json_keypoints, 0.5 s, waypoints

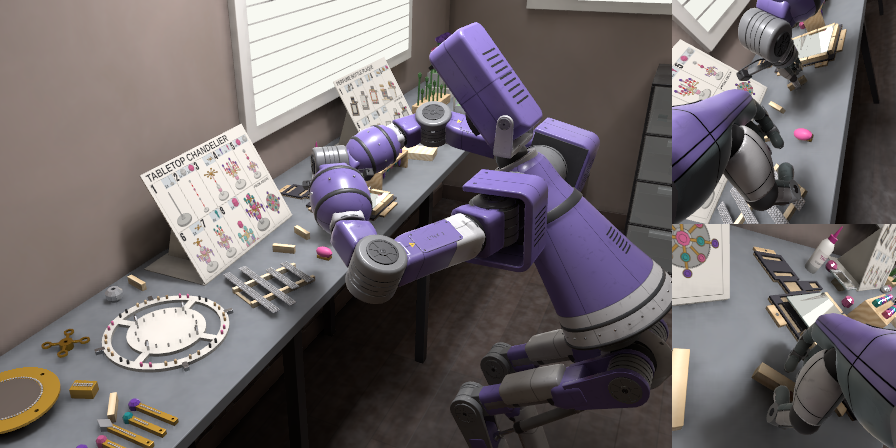R 635 -21 13, 0 0 -100, 59 -80 0, 10, tips 18 29 106, 18 65 108, 6 43 74, -10 40 66. L 471 229 153, 0 0 -100, -70 71 0, 11, tips 17 -29 106, 18 -65 108, 7 -44 74, -10 -40 66. Base. Camera -290 1344 827, 50 -74 -45, -84 -54 -3
{"right": {"points": [635.6, -21.1, 132.7, 626.5, -8.7, 12.8, 644.4, -32.9, 12.7], "thumb": [17.9, 29.0, 106.1], "index": [17.8, 64.9, 107.6], "middle": [6.4, 43.2, 73.9], "ring": [-9.7, 39.9, 65.8]}, "left": {"points": [471.0, 229.2, 272.6, 460.3, 240.1, 152.6, 482.0, 218.2, 152.6], "thumb": [17.4, -28.5, 106.4], "index": [17.7, -64.7, 107.9], "middle": [6.7, -43.8, 74.0], "ring": [-9.8, -40.3, 65.7]}, "base": [0.0, 0.0, 0.000]}

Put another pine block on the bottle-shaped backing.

{"right": {"points": [636.1, -21.1, 132.7, 629.1, -12.3, 12.8, 641.8, -29.2, 12.7], "thumb": [16.9, 34.0, 106.1], "index": [18.4, 56.8, 107.7], "middle": [6.4, 43.3, 74.1], "ring": [-9.8, 40.4, 65.3]}, "left": {"points": [470.8, 228.8, 272.8, 459.9, 239.8, 152.8, 481.8, 217.7, 152.9], "thumb": [17.3, -28.6, 106.4], "middle": [6.7, -43.8, 73.6], "ring": [-9.8, -40.4, 65.8]}, "base": [-0.2, 0.2, 0.000]}
